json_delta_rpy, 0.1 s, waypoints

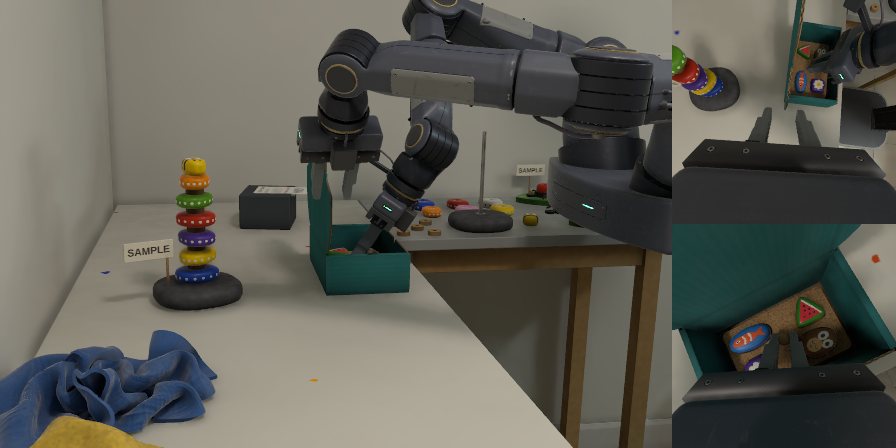R 545 -32 40, 50 -17 -85, -36 -93 -2, 15. L 616 141 186, 3 -56 -83, -100 -6 0, 34. Base. Camera 773 1319 407, -13 -97 -22, -99 14 1

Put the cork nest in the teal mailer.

{"right": {"position": {"x": -0.1, "y": 0.6, "z": -1.0}, "rotation": {"roll": 0.1, "pitch": 0.0, "yaw": 0.0}, "grip": 0.22}, "left": {"position": {"x": 0.2, "y": 0.4, "z": -0.4}, "rotation": {"roll": 0.3, "pitch": -0.7, "yaw": 0.5}}, "base": {"forward": 0.1, "left": 0.0, "turn_left": 0.0}}
